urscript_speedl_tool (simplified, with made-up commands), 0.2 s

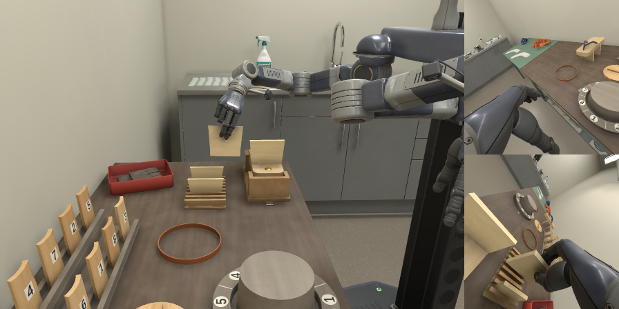R -23 357 1097, -39 89 -23, 2 -24 -97, 5, tips 15 36 124, 24 56 126, 6 56 125, -10 42 56, -22 41 51. L 330 275 505, -25 97 7, 30 1 95, 96, tips 15 12 123, 21 -106 124, 4 -106 125, -13 -107 122, -28 -104 102. Base. Camera 525, 0 36 93, 100 0 0

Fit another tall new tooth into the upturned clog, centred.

right: speedl(in_tool([0.122, -0.172, -0.101, -0.27, 0.02, 0.13]), a=5)
right: rq_move(255)
right: set_thumb([0.000, 0.000, 0.000])
right: set_index([0.000, 0.000, 0.000])
right: set_middle([0.000, 0.000, 0.000])
right: set_ring([0.000, 0.000, 0.000])
right: set_little([0.000, 0.000, 0.000])
left: speedl(in_tool([0.000, 0.000, 0.000, 0.00, 0.00, 0.00]), a=5)
left: rq_move(0)
left: set_thumb([0.000, 0.000, 0.000])
left: set_index([0.000, 0.000, 0.000])
left: set_middle([0.000, 0.000, 0.000])
left: set_ring([0.000, 0.000, 0.000])
left: set_little([0.000, 0.000, 0.000])
set_base([0.000, 0.000, 0.00])
